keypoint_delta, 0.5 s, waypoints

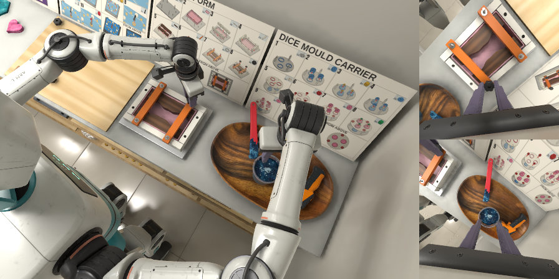R 178 750 211, 0 100 0, 100 0 -2, 45. L -64 878 453, 0 100 0, -43 0 90, 28. Base. Camera 962, 0 94 33, 100 0 0

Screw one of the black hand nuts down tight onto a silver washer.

R500500500 L499500501478501496524501506 B500500500
